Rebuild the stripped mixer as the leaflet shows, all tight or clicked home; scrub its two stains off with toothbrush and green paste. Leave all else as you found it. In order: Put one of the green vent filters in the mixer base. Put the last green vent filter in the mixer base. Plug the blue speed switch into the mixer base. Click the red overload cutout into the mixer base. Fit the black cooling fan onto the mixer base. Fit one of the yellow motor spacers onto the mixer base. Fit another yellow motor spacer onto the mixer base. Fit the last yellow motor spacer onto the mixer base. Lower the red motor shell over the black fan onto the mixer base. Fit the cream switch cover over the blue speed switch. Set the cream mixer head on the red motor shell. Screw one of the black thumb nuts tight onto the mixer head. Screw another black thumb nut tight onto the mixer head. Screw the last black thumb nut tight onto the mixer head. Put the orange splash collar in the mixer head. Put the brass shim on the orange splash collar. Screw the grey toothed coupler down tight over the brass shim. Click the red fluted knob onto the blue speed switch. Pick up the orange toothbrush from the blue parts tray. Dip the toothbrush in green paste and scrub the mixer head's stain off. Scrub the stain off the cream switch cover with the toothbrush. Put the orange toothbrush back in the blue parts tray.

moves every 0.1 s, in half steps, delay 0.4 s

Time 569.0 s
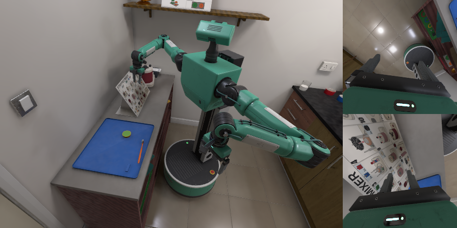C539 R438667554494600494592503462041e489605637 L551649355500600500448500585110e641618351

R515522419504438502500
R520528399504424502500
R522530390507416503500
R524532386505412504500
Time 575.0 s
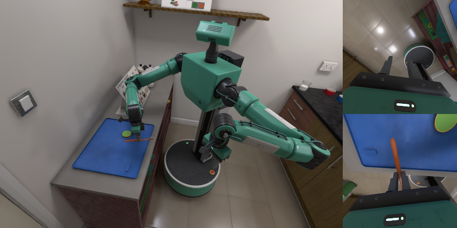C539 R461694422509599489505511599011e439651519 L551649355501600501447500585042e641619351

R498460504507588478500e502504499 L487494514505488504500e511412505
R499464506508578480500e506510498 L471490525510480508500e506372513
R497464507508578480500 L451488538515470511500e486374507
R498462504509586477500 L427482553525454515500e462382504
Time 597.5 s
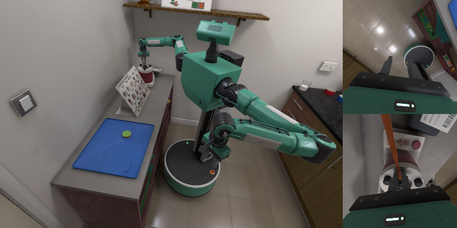C539 R438675667506598481595501532011e521606645 L551649356501600501448500585042e642612351

R505502487
R504502481
R498500487
R497500502
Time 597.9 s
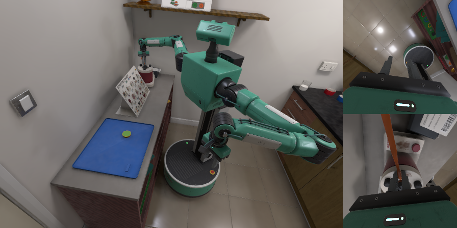C539 R438675670505598481595501532011e519606645 L551649355501600501448500585042e642612351

R499502516
R502502520
R505502514
R506500498
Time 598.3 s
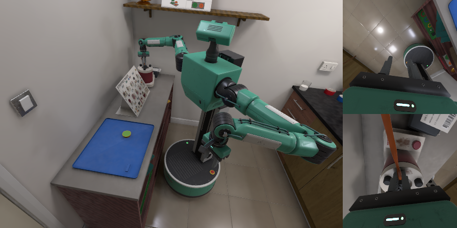C539 R438675667506598481595501532011e521606645 L551649356501600501448500585042e642612351

R505502487
R504502481
R501500487500500500500
R498500504
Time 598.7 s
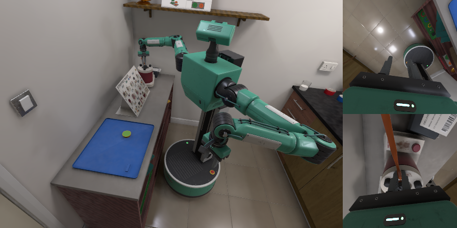C539 R438675670505598481595501532011e519606645 L551649355501600501448500585042e642612351

R499502516
R501502519
R504502512
R506502498
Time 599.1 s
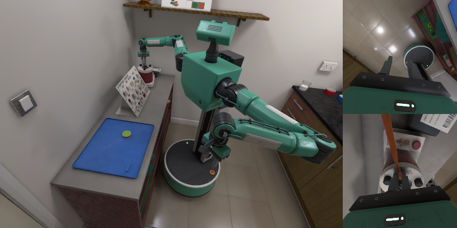C539 R438675667505598481595501532011e521605645 L551649356501600501448500585042e642612351

R508502487
R506502481
hold
R502500503
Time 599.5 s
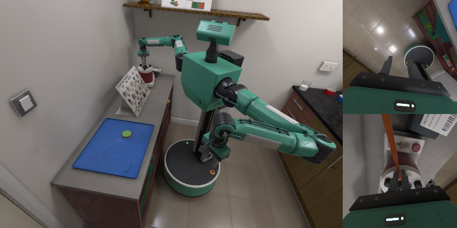C539 R437675670505598481595501532011e519606645 L551649355501600501448500585042e642612351

R506500515
R509502520
R511502512 L503498501
R512502496
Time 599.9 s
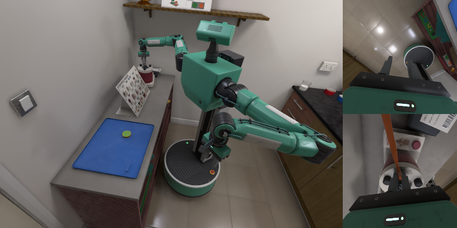C539 R438675667505598482595501532011e521605645 L551649356501600501448500585042e642612351

R511502485
R509502482
R506502488
R505502504
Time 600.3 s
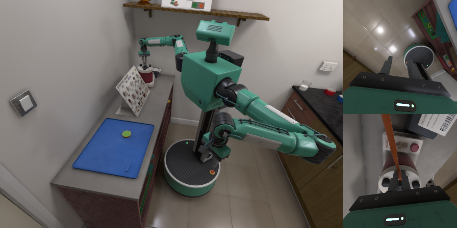C539 R439675670505598481595501532011e521605645 L551649355501600501448500585042e642612351

R506502515
R509502520
R512502514
R513502498
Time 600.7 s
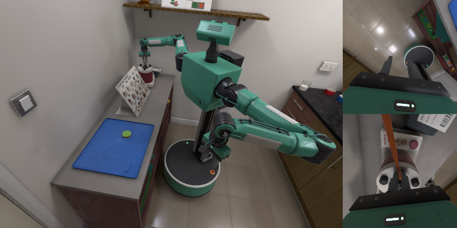C539 R441675667505598481595501532011e523604645 L551649355501600501448500585042e642612351

R511502485
R508502480
R506502488
R505502504
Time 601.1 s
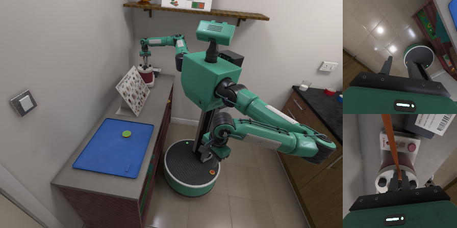C539 R442675670505598481595501532011e524604645 L551649355501600501448500585042e642612351

R506502515
R510502522
R512502514
R513502498
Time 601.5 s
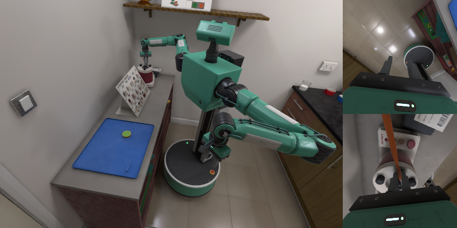C539 R443675667505598481595501532011e526603645 L551649355501600501448500585042e642612351

R510502486
R505502479
R501502487
R499500503
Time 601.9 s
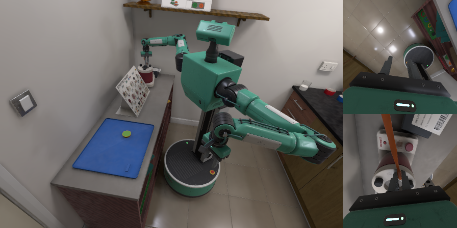C539 R445675670505598481595501532011e526604645 L551649355501600501448500585042e642612351

R499502516
R502502520
R505502514
R506502498
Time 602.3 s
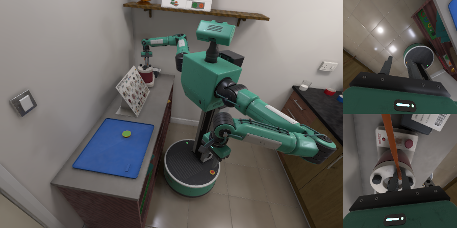C539 R446675667505598481595501532011e528603645 L551649355501600501448500585042e642612351

R504502485
R501502480
hold
R498502504
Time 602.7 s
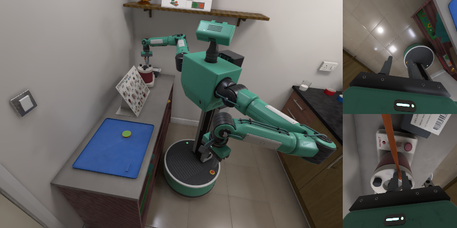C539 R446675670505598481595501532011e527603645 L551649355501600501448500585042e642612351

R499502516
R502502520
R504502512
R505502497
